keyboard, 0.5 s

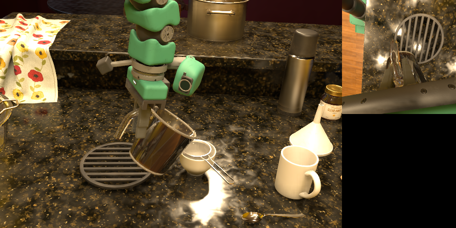R -51 398 648, -14 99 -6, -39 0 92, 15. Camera 1461, 2 48 87, 100 -4 0

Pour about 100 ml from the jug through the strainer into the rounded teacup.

> d9 r6 w4 k3 j8 x15
